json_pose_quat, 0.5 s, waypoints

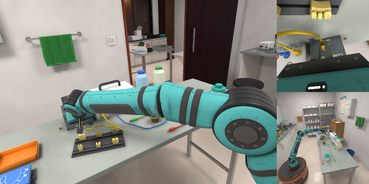R 788 666 53, 61 15 -77, -24 97 0, 12. Camera 37 513 496, 90 -19 -39, -24 -97 -8
{"arm": {"position": [0.788, 0.666, 0.053], "rotation": [0.333, -0.114, 0.935, 0.041], "gripper": 0.012}}

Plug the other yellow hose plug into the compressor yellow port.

{"arm": {"position": [0.790, 0.670, 0.051], "rotation": [0.333, -0.116, 0.935, 0.043], "gripper": 0.000}}
